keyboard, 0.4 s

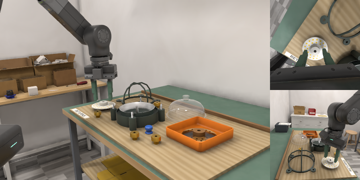R -131 244 891, 0 100 0, 98 0 -19, 46. Camera 298, -1 24 97, 100 5 0

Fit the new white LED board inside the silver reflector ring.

> f13
